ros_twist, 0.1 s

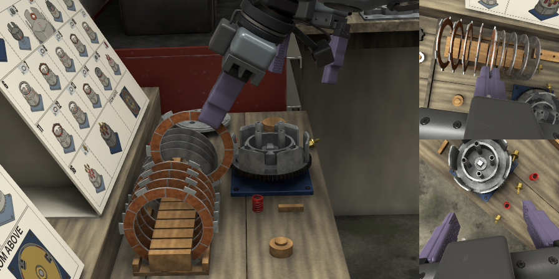R 384 -128 152, 22 26 -94, 77 -64 0, 94. L 518 104 171, 50 0 -87, 0 -100 0, 2. Base. Camera 472 873 468, 6 -92 -40, -100 -5 -5

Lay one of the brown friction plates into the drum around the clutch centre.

right_twist: {linear: {x: 0.000, y: 0.000, z: 0.000}, angular: {x: 0.00, y: 0.00, z: 0.00}}
right_gripper: {position: 0.094}
left_twist: {linear: {x: -0.150, y: -0.015, z: 0.099}, angular: {x: -0.21, y: -0.03, z: 0.07}}
left_gripper: {position: 0.000}
cmd_vel: {linear: {x: 0.000, y: 0.000}, angular: {z: 0.00}}
